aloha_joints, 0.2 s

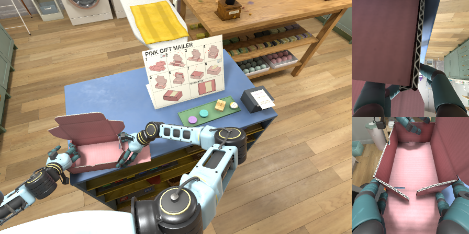R joints 59 56 -93 101 118 -33 19, 421 -85 828, 6 76 -65, 100 -8 0, 112, tips 18 -67 131, 19 83 120, -19 63 132, -19 -59 134. L joints 20 47 -62 123 -12 -61 -13, 477 123 859, 81 -14 -56, 9 99 -11, 3, tips 18 8 131, 19 -11 127, -19 -9 129, -19 44 132. Torso joints 711. Base. Camera 26 -212 1627, 53 -17 -83, -27 -96 2
[0.352, 0.819, -1.079, 2.143, -0.203, -1.060, -0.223, 0.03, 0.018, 0.008, 0.131, 0.019, -0.011, 0.127, -0.019, -0.009, 0.129, -0.019, 0.044, 0.132, 1.030, 0.977, -1.632, 1.765, 2.057, -0.578, 0.324, 1.00, 0.018, -0.067, 0.131, 0.019, 0.083, 0.120, -0.019, 0.063, 0.132, -0.019, -0.059, 0.134, 0.711, 0.000, 0.000, 0.000]

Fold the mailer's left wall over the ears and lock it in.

[0.365, 0.874, -1.084, 2.129, -0.154, -0.948, -0.254, 0.00, 0.019, -0.007, 0.123, 0.019, 0.004, 0.120, -0.019, 0.005, 0.123, -0.019, 0.044, 0.131, 1.028, 0.975, -1.635, 1.761, 2.053, -0.578, 0.321, 1.00, 0.018, -0.064, 0.132, 0.019, 0.079, 0.123, -0.019, 0.064, 0.132, -0.019, -0.065, 0.132, 0.709, 0.000, 0.000, 0.000]
